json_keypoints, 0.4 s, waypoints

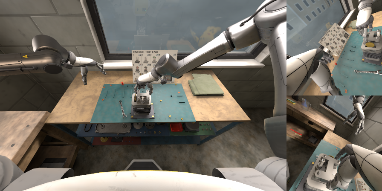R 537 2 209, -7 3 -100, 17 99 2, 49, tips 11 6 134, 16 94 135, 7 48 68, -11 47 60. L 580 286 297, 0 0 -100, -81 58 0, 104, tips 8 13 132, 25 -115 134, 7 -115 134, -11 -116 130. Base. Head 0 50. Camera 133 2 669, 64 0 -77, 0 -100 0
{"right": {"points": [544.6, -2.5, 329.2, 530.8, -32.5, 208.7, 542.5, 35.8, 210.3], "thumb": [11.3, 5.8, 133.7], "index": [16.5, 94.3, 135.3], "middle": [6.9, 48.4, 67.6], "ring": [-10.8, 46.9, 60.3]}, "left": {"points": [580.6, 286.8, 417.0, 529.8, 322.5, 297.1, 630.4, 250.5, 296.9], "thumb": [8.4, 12.8, 131.9], "index": [24.7, -114.8, 133.8], "middle": [6.8, -115.2, 133.9], "ring": [-10.9, -115.9, 129.7]}, "base": [0.0, 0.0, 0.000], "head": [-0.002, 0.873]}

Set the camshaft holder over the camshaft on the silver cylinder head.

{"right": {"points": [543.9, -2.2, 319.6, 531.4, -24.8, 199.3, 540.6, 28.5, 200.5], "thumb": [11.3, 33.9, 130.8], "index": [18.5, 67.4, 132.3], "middle": [6.9, 48.4, 67.5], "ring": [-10.8, 47.0, 60.4]}, "left": {"points": [580.5, 286.9, 417.0, 529.8, 322.6, 297.1, 630.4, 250.7, 296.9], "thumb": [8.3, 12.5, 132.1], "index": [24.7, -114.7, 133.7], "middle": [6.8, -115.3, 133.9], "ring": [-10.9, -116.0, 129.6]}, "base": [0.0, 0.1, 0.000]}
